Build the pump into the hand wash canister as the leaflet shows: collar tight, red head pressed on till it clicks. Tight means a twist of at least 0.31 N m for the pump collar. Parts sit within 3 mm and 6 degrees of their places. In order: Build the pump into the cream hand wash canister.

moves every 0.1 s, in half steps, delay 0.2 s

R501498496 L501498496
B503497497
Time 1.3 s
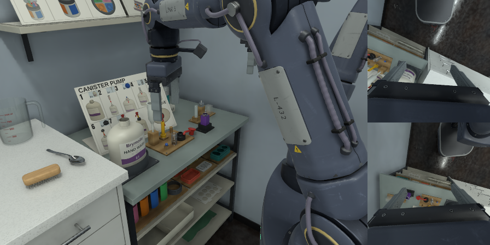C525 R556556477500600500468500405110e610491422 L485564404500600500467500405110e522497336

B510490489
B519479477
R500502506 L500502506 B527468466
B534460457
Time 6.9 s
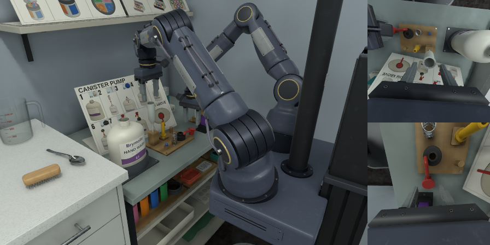C525 R504632526500600500417500555052e559517518 L461591503500600500436500423056e490517431

R501540498503498499500 L500524494
R501548498503498499500 L500530494
R501540496503498499500 L501524496
R501524498 L501514498
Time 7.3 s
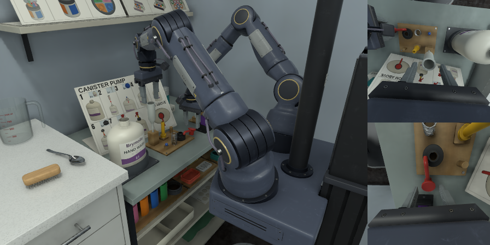C525 R504638526501600501416500555052e556521519 L461595502500600500436500423056e489518431

hold
L501500496
R501498496500500500460 L501498496500500500476
R501498496500500500460
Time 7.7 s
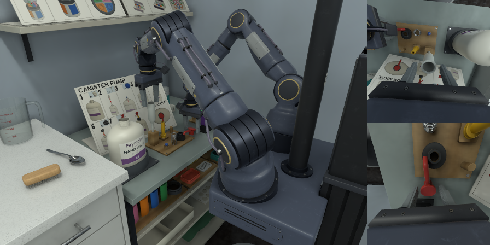C525 R504641526501600501416500554052e554522519 L461598502500600500436500423056e489518431

R501498498500500500460 L501498498
hold
hold
R501498498500500500461
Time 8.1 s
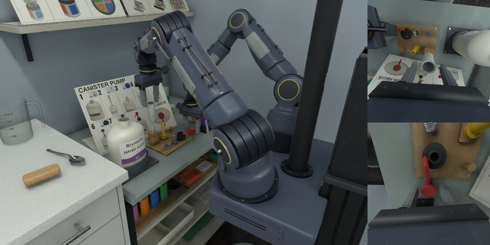C525 R504641526501600501416500554039e554522519 L461597502500600500436500423043e489518431

hold
hold
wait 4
R501472498e515490501 L501466498
R501446498500498500500e527476495 L501432498
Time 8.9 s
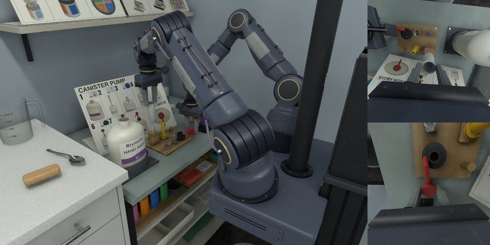C525 R504641526501600501416501554037e554522519 L461597502500600500436500423037e489518431

R503434499504486501500e529468490 L503402497
R504438501506474500500e528470487 L502392494
R504442506508466501500 L497382490
R506448507508464501500 L494386483
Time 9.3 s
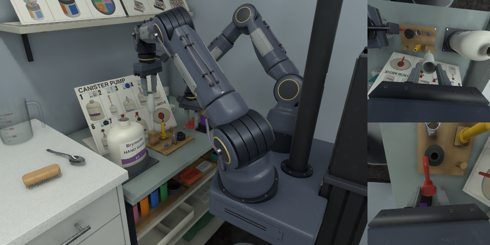C525 R504630526501600504411499546037e560516517 L461580502500600500436500423037e491515429

R509452510510462502500 L488390470
R510456512510464502500 L482398455
R513458517508464501500 L473408435
R517462519509464499500 L466422419
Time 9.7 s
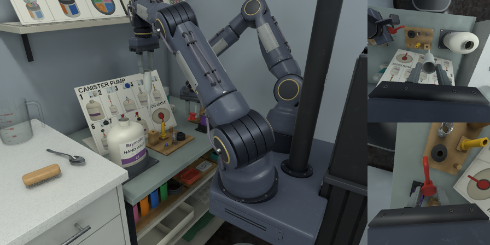C525 R506620529498599510402496521037e567511515 L458558497500600500436500423037e492512427

R518466520509462499500 L459442408
R520470522510462502500 L456458401
R524474528510464502500 L456474394
R525478531508464501500 L455486396
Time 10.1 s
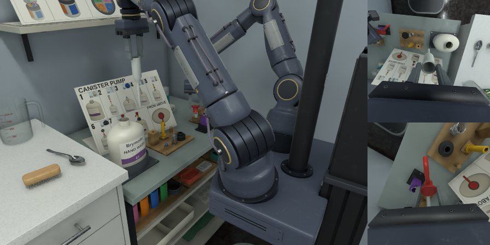C525 R509613533494599515400495494037e574507513 L450545479500600500436500423037e491505414

R528480534508464501500 L462504412
R530486534508464501500 L474518437
R535488538510464502500 L487516465
R536492541510464502500
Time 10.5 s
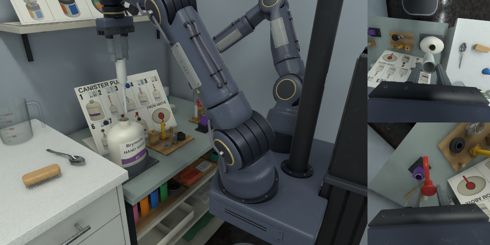C525 R515609540489598519405495469037e582505512 L442545462500600500436500423037e490500401

R537496544508464501500e542502507
R539498544508464501500
R539498544508464501500
R540498542510462502500
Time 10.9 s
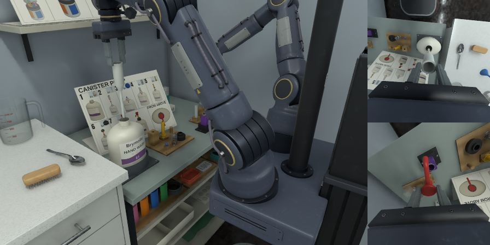C525 R522609549483596521416497445037e590505513 L442546461500600500436500423037e490500400

R534496540510466502500
R532496535508470503500
R520498522504482501500
hold
